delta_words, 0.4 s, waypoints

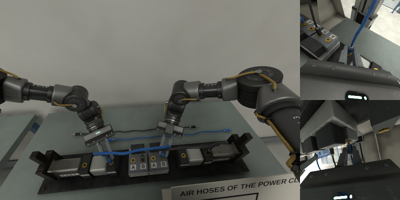R 57 506 210, -29 50 -82, 94 0 -33, 16. L -164 503 188, 45 51 -74, -86 2 -51, 16. Base. Camera 618, 0 70 72, 100 0 0

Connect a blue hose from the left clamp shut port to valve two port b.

R right 1 down 17 tipaway 2 tipright 1 close 16 L left 1 down 15 near 1 tipaway 1 tipleft 1 close 16 B500500500
